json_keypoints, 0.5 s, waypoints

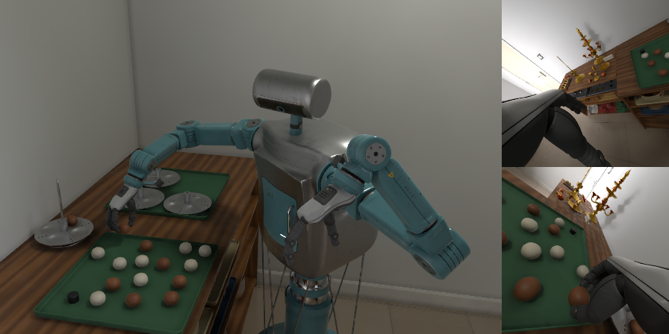R 569 -293 74, 0 0 -100, 94 34 0, 35, tips 15 21 124, 21 71 125, 4 71 125. L 358 440 345, 0 0 -100, -100 0 0, 96, tips 15 12 123, 21 -106 124, 4 -106 125. Base. Camera 856 1058 841, -46 -80 -38, -87 49 2
{"right": {"points": [568.6, -293.3, 194.3, 542.9, -302.7, 74.3, 594.8, -284.2, 74.4], "thumb": [14.9, 20.9, 124.4], "index": [20.8, 71.2, 125.5], "middle": [4.1, 70.7, 125.3]}, "left": {"points": [358.0, 440.3, 464.6, 300.0, 440.2, 344.6, 416.0, 440.1, 344.6], "thumb": [15.1, 12.0, 123.1], "index": [21.2, -105.6, 124.2], "middle": [4.1, -106.2, 125.3]}, "base": [0.0, 0.0, 0.000]}

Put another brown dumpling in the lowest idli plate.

{"right": {"points": [588.7, -396.4, 259.7, 569.3, -400.4, 139.7, 607.4, -392.4, 139.6], "thumb": [15.9, 25.0, 123.4], "index": [20.8, 67.1, 124.5], "middle": [4.1, 68.6, 124.3]}, "left": {"points": [357.9, 440.2, 464.6, 300.0, 440.1, 344.6, 416.0, 440.0, 344.6]}, "base": [-0.1, 0.1, 0.000]}
